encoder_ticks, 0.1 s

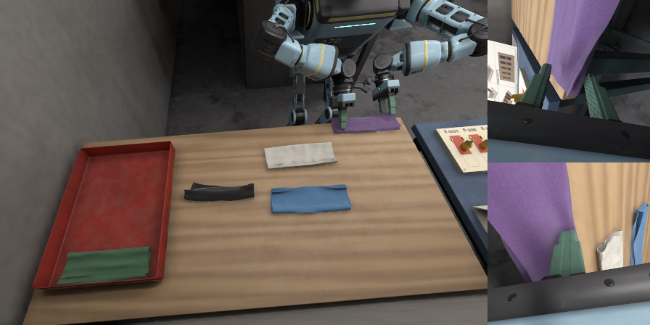R joints 139 30 -118 124 -136 74 19, 548 -113 868, 72 -1 -69, 69 -2 72, 0. L joints 129 26 -120 134 -162 94 29, 504 95 858, 89 -2 -46, -46 1 -89, 45. Torso joints 327. Base. Camera 1096 -532 1597, -51 2 -86, 10 99 -4
3633,2385,711,3460,495,2895,2263,0,3519,2339,686,3574,202,3121,2381,45,327,0,0,2048

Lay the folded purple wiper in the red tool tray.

3631,2385,710,3458,496,2893,2261,1,3519,2338,687,3572,205,3119,2380,40,327,0,0,2048
